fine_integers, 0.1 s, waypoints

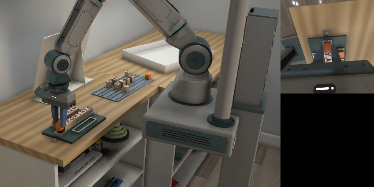R 458 260 858, 0 1 -100, 99 -12 0, 21. Base. Camera -176 1294 1505, 29 -87 -40, -94 -34 5
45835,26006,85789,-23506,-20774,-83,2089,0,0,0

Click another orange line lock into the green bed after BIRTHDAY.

45779,25831,84587,-23632,-20694,12,1279,24,-6,3
